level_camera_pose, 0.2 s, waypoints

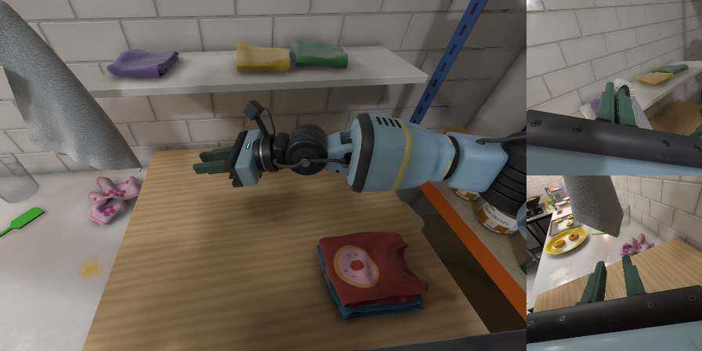R -120 308 348, -94 29 16, 17 0 99, 25. L -341 59 342, 47 -13 87, 81 46 -37, 3. Base. Head -6 45. Camera 1393, 0 70 71, 100 0 0
R470577337406529516517500599025 L415515335547487587581546463003 B500500500 E500500

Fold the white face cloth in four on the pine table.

L413519337545491589582544463001
